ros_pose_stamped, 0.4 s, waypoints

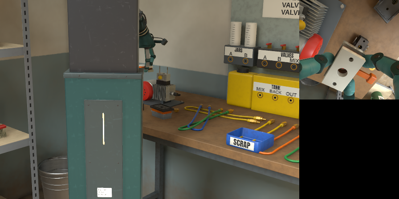R 453 -97 184, 0 0 -100, -76 65 0, 42, tips 0 -34 152, 23 13 151, -23 13 151. Base. Camera -1410 -169 505, 97 2 -24, 3 -100 1
pose: {position: {x: 0.4529, y: -0.0966, z: 0.1842}, orientation: {x: -0.421, y: 0.907, z: 0.001, w: 0.002}}
gripper: {position: 0.0416}
thumb: {thumb_x: 0.0000, thumb_y: -0.0342, thumb_z: 0.1524}
index: {index_x: 0.0233, index_y: 0.0134, index_z: 0.1506}
middle: {middle_x: -0.0227, middle_y: 0.0131, middle_z: 0.1509}
base: {forward: 0.0000, left: 0.0000, turn_left: 0.000}

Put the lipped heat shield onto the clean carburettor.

pose: {position: {x: 0.5201, y: -0.1600, z: 0.2164}, orientation: {x: -0.429, y: 0.903, z: -0.001, w: -0.002}}
gripper: {position: 0.0269}
thumb: {thumb_x: 0.0000, thumb_y: -0.0202, thumb_z: 0.1484}
index: {index_x: 0.0223, index_y: 0.0055, index_z: 0.1487}
middle: {middle_x: -0.0208, middle_y: 0.0042, middle_z: 0.1489}
base: {forward: -0.0001, left: 0.0000, turn_left: 0.000}
